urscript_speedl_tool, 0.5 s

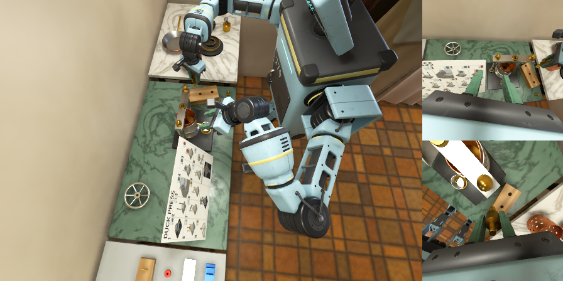R -84 762 636, 0 100 -1, -80 0 61, 30. L -21 603 320, -62 75 23, 35 0 94, 42. Base. Camera 1801, 0 93 37, 100 0 0

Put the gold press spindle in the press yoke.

speedl(in_tool([0.071, -0.056, -0.065, 0.01, 0.00, -1.46]), a=5) # right
rq_move(195) # right
speedl(in_tool([0.000, 0.000, 0.000, 0.00, 0.00, 0.00]), a=5) # left
rq_move(158) # left
set_base([0.000, 0.000, 0.000])
